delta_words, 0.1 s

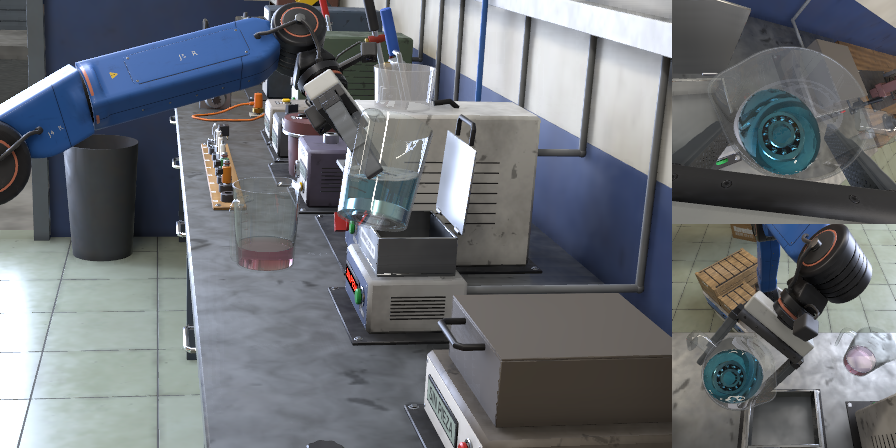R 82 362 1549, 49 65 -58, -31 -49 -81, 118. Camera 603, 1 27 96, 100 -4 0

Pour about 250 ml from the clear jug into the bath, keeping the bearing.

R left 1 up 1 tipaway 0 close 10
